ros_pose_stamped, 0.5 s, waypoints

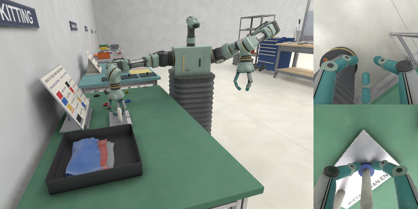R 447 -533 30, 0 -1 -100, -39 92 -1, 29, tips 0 -21 146, 20 11 146, -21 12 146. L 468 221 140, 17 0 -99, 99 0 17, 38, tips 0 27 146, 23 -13 146, -23 -13 146. Base. Camera 1505 -348 481, -93 4 -37, 6 100 -5
right_pose: {position: {x: 0.4469, y: -0.5327, z: 0.0301}, orientation: {x: -0.198, y: 0.980, z: -0.003, w: 0.001}}
right_gripper: {position: 0.0291}
right_thumb: {thumb_x: 0.0000, thumb_y: -0.0206, thumb_z: 0.1461}
right_index: {index_x: 0.0200, index_y: 0.0111, index_z: 0.1458}
right_middle: {middle_x: -0.0209, middle_y: 0.0122, middle_z: 0.1457}
left_pose: {position: {x: 0.4677, y: 0.2208, z: 0.1399}, orientation: {x: 0.705, y: 0.704, z: 0.062, w: 0.060}}
left_gripper: {position: 0.0376}
left_thumb: {thumb_x: 0.0000, thumb_y: 0.0271, thumb_z: 0.1462}
left_index: {index_x: 0.0230, index_y: -0.0131, index_z: 0.1464}
left_middle: {middle_x: -0.0234, middle_y: -0.0131, middle_z: 0.1461}
base: {forward: 0.0000, left: 0.0000, turn_left: 0.000}

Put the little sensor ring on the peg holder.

right_pose: {position: {x: 0.4465, y: -0.5335, z: 0.0291}, orientation: {x: -0.197, y: 0.980, z: -0.002, w: 0.001}}
right_gripper: {position: 0.0468}
right_thumb: {thumb_x: 0.0000, thumb_y: -0.0323, thumb_z: 0.1462}
right_index: {index_x: 0.0289, index_y: 0.0161, index_z: 0.1460}
right_middle: {middle_x: -0.0295, middle_y: 0.0174, middle_z: 0.1459}
left_pose: {position: {x: 0.4677, y: 0.2206, z: 0.1399}, orientation: {x: 0.705, y: 0.704, z: 0.063, w: 0.060}}
left_gripper: {position: 0.0375}
left_thumb: {thumb_x: 0.0000, thumb_y: 0.0277, thumb_z: 0.1460}
left_index: {index_x: 0.0229, index_y: -0.0130, index_z: 0.1464}
left_middle: {middle_x: -0.0236, middle_y: -0.0131, middle_z: 0.1461}
